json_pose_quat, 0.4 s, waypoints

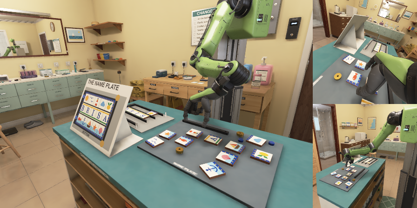R 356 -526 100, 13 -26 -96, -88 -48 1, 42, tips 15 8 125, 16 86 125, 7 44 74, -10 40 66. Base. Camera 862 -842 367, -90 29 -32, 31 95 -3
{"arm": {"position": [0.356, -0.526, 0.100], "rotation": [0.080, 0.851, -0.503, 0.124], "gripper": 0.042, "thumb": [0.015, 0.008, 0.125], "index": [0.016, 0.086, 0.125], "middle": [0.007, 0.044, 0.074], "ring": [-0.010, 0.040, 0.066]}, "base": [0.000, 0.000, 0.000]}

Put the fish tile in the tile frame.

{"arm": {"position": [0.358, -0.525, 0.101], "index": [0.015, 0.086, 0.125]}, "base": [0.000, 0.000, -0.021]}
